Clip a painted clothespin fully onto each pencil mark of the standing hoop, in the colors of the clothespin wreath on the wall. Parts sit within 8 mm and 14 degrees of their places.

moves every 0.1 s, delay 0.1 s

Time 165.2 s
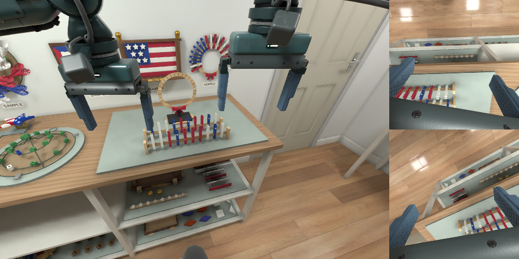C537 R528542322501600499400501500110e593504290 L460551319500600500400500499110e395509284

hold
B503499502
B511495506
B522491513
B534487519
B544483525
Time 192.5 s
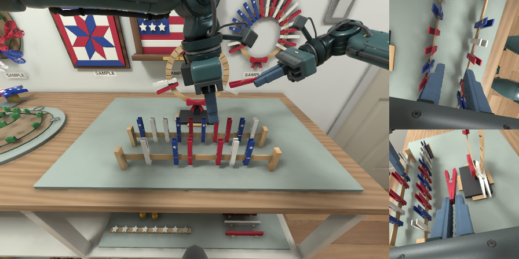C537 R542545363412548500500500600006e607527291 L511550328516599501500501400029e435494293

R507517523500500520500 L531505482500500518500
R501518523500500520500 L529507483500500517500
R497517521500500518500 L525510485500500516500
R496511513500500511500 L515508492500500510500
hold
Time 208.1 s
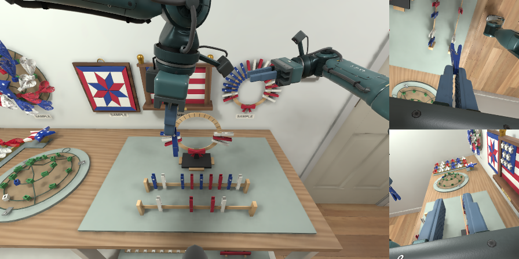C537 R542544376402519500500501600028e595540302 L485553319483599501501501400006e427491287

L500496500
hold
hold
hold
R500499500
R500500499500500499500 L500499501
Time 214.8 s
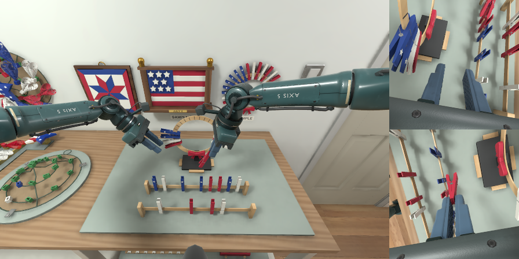C537 R516599346470596500501500600006e586524304 L468604358562578500500501400028e395542296

R528498517500500518500 L525507483500500517500
R528499517500499518500 L525506484500500517500
R528500518500499518500 L525506484500500518500
R528500519501500518500 L525506485500500518500
R527501520501500518500 L525507486500500518500
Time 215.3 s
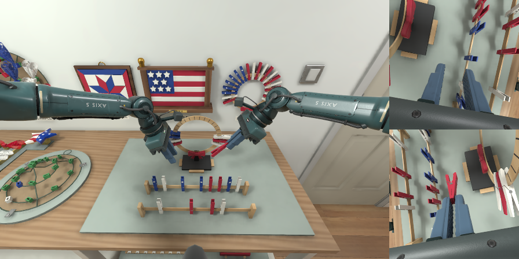C537 R530598355440580500500500600006e603537296 L481607349534594500500501400028e408529302

R526501521501500519500 L526507487500500518500
R524501522500500519500 L526508487500500518500
R523500523500500518500 L526509487500500518500
R519499525500500517500 L525509488501500517500
R511499524500500516500 L521510491501500515500
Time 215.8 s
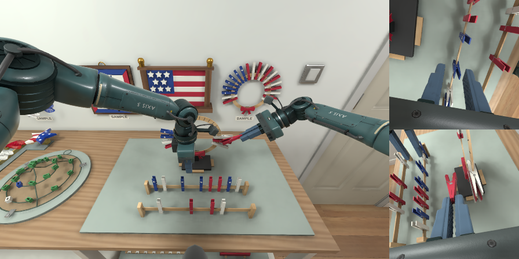C537 R543598367417556500500500600006e605552295 L495611343502600500500500400028e434521308

R503500522500500514500 L517511494500500513500
R499500519500500511500 L513511494500500511500
R499499512500500507500 L508507496500500507500
R500499505
L500500500
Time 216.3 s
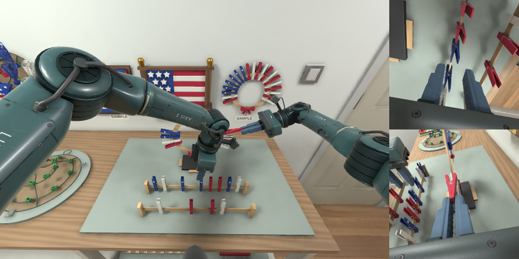C537 R545597376407538500500500600006e588560304 L502616340482598501500501400028e455524308

hold
L501501500
R497502501 L500505500e498506502
R493503501 L500509501e497511503
R488504501 L499511501e497514504
R485504500 L499511501e497512503
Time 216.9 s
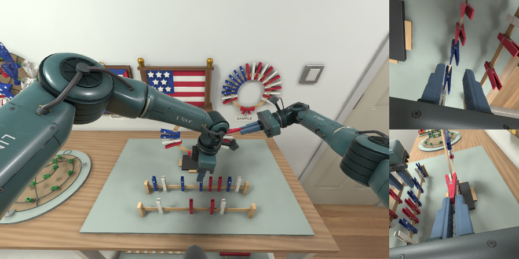C537 R543598377408538500500500600006e586561304 L502618340483598501500501400028e454527308

R483504500 L500510501
R484504500 L500509500
R488503500 L500507500
R494501500 L500504500
R498500500 L500502500
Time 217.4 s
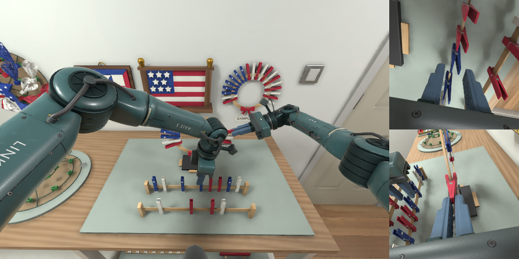C537 R536600377408538500500500600006e586562304 L502623340483598501500501400028e454532309

hold
hold
R498500500500500500522 L500500500500500500472
hold
hold
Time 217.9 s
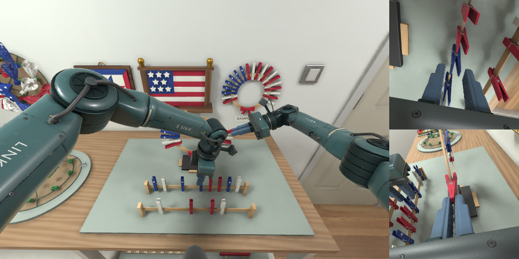C537 R535600377408538500500500600009e586562304 L502623340482598501500501400023e454532309

hold
hold
R501500500
R502500500 L500498500
R513498496500500497500 L500484500
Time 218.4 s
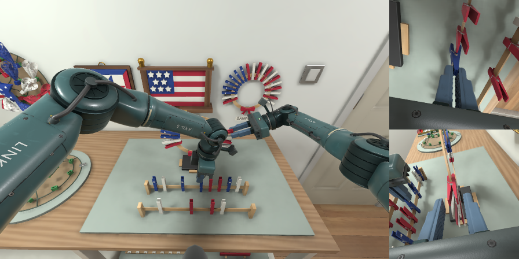C537 R535600377408538500500500600028e586562304 L502623340482598501500501400006e454532309

R525497491500500493500 L499466500500500499500
R520500483500500488500 L496460503500500493500
R505506476500500484500e537479482 L491465506500500487500
R494509472500500482500 L484471511499500484500
R491509470500500481500 L480475514499500483500
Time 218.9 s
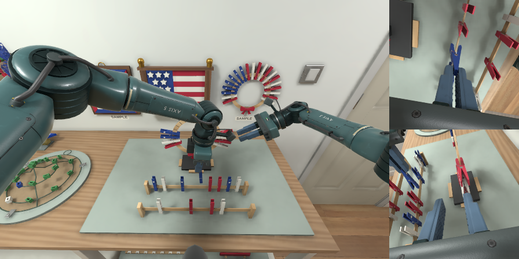C537 R541601370415553500500500600028e599556298 L500609341492600501500501400006e444523308

R490508469500500480500 L478478517500500483500
R490507469500500480500 L476481518500500483500
R490507470500500481500 L474483519499500483500
R490507470499500481500 L472485520499500483500
R490507470499500480500 L472486521500500483500
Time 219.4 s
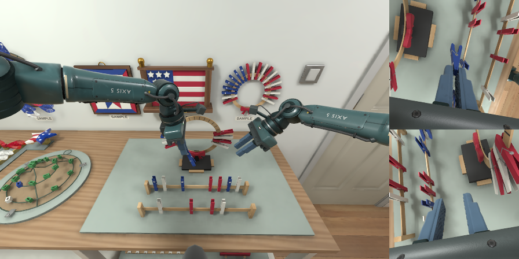C537 R537605354439579501501499600028e609543292 L488597350523597500500500400006e419524305

R489507469499500480500e489471506 L472487521500500482500
R489507469499500481500e485471508 L472488521500500482500
R490507469499500481500 L472490521499500483500
R490508469499500480500 L472491522499500483500
R490508469499500480500 L473492523500499483500
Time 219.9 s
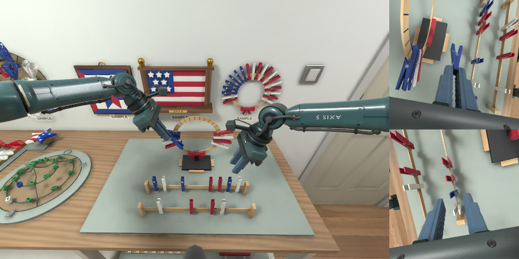C537 R532609338470595500501500600028e603529295 L473591361553585500499500400006e402534299

R489508470499500481500 L473493524500499483500
R490509470500500481500 L474495524500500483500
R491512472500500481500 L481500526500500483500
R491515475500501481500 L490504527500500484500
R494512483499501487500 L497505519500500489500
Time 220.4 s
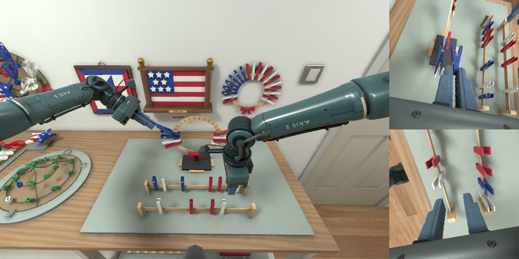C537 R527614322506600500500500600028e584520303 L459588373577564500500500400006e402546300

R498506493499500495500
hold
hold
R499504499 L503501500
R498508499 L507503500
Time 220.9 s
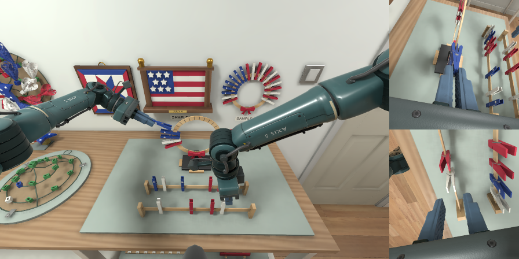C537 R526617318518598500501500600028e575520306 L458589378583556500500500400006e408550303

R499510499 L512506500
R499510499 L515507500
R499510499e502512503 L517507500
R500508500e506512502 L515506500
R500505500e505508501 L511505499
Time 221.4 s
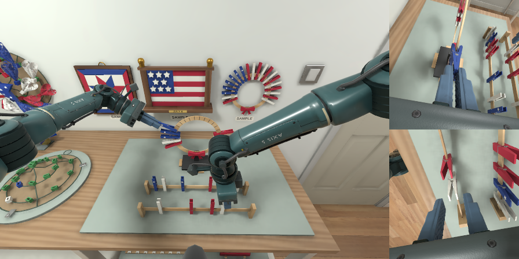C537 R525622317518598499501501600028e574523307 L465592378582557500500500400006e410552304

R500503500e501504501 L506503499
R500502500e499502501 L502501500
hold
hold
R500500500500500500472 L501500500500500500522
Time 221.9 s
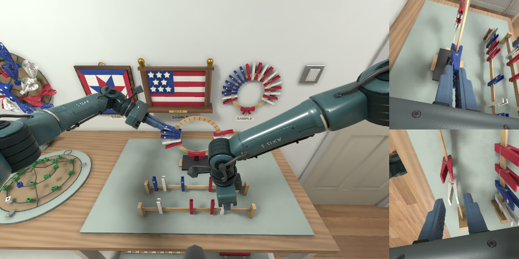C537 R525624317518598499501500600028e575526308 L468593378582557500500500400006e411552304

hold
hold
hold
hold
L499500500
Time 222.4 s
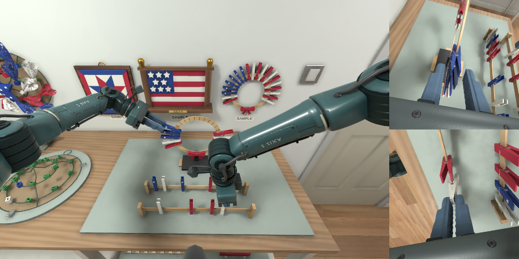C537 R525624317518598499501500600006e575526308 L468593378582557500500500400028e411553304

R500497500 L497499499
R500480501500500501500 L487495492500500503500
R501463503500500503500 L479492484500500507500e471484487
R505461512500500509500 L489498472500500512500e467478484
R509469522500500515500 L508507462500500516500
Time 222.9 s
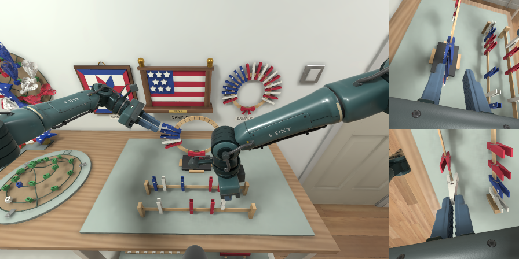C537 R525614318514599500501500600006e579522306 L462591373578562500500500400028e405549301

R512476530500500518500 L525512461500500518500
R513479533500500519500 L533514464500501519500
R513481535500500519500 L537514468500501519500
R513482536501500519500 L540515471500500519500
R513483535501500519500 L543515475500500519500e538472517
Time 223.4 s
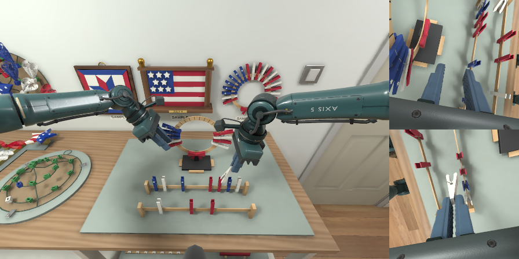C537 R531602334480598499501501600006e600524296 L477598355554584500500500400028e399537298

R513484536501500519500 L544514478500500519500
R513485536500500519500 L545514481500500519500
R513485536501500519500 L545515484500500519500
R513486536501500519500 L546515486500500519500
R513487536501499519500e496516505 L546514488501500519500
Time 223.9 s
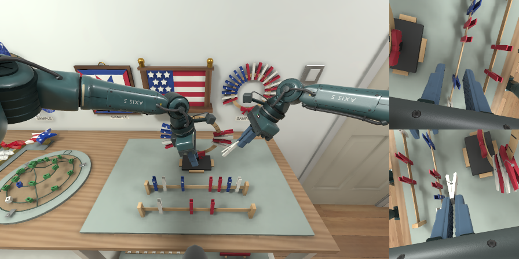C537 R538593353448585500501500600006e608534292 L501606345521598500500500400028e426526307

R512489537500499519500 L546516490501500519500
R511491538500500519500 L546517492500500518500
R507497536500501519500 L542519493500500517500e569533489
R502501534501501518500 L535519495501501515500e559542486
R499503522501500511500 L520513497501500509500
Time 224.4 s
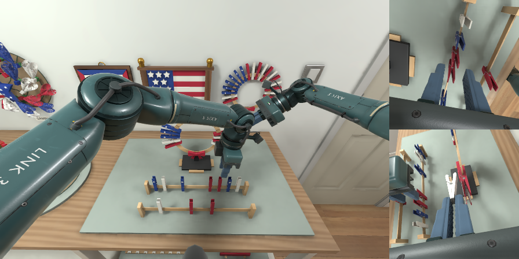C537 R543588373421562500500501600006e600545299 L524614340488599500500500400028e465533307

L506505499500500503500
R500499501500501500500 L499500501
hold
hold
R500500500500500500500
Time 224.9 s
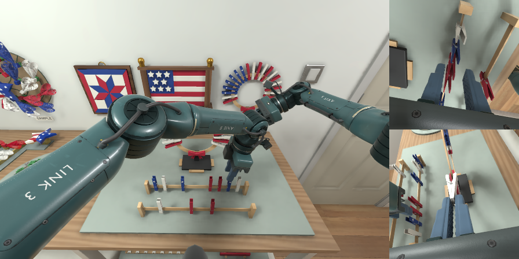C537 R543589377418557500500500600006e594549303 L528616340483598500500500400028e475540304

R500500500
R498501500 L500502500
R495503500 L500506500
R491505500 L500509500501499500500e499508501
R487506500 L500510500e498510501
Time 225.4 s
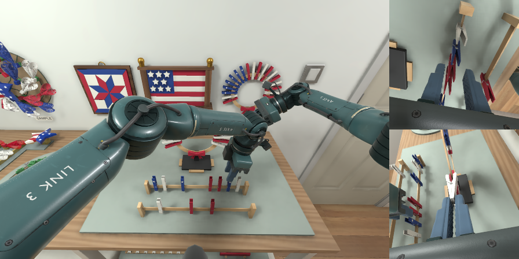C537 R541589377418557500500500600006e593550303 L528618340483598501500501400028e475541304

R484507500 L499510500e499509500
R484508500 L500509500e501509500
R487506500 L500507500
R491504500 L500505500
R495501500 L500503500
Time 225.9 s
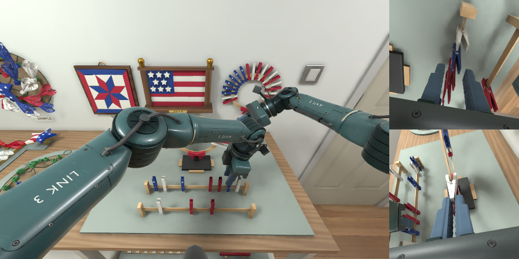C537 R534593377418557500500500600006e591551303 L527623340483598501501501400028e475546304

hold
hold
hold
R498501500500500500522 L500499500500500500472
hold
hold
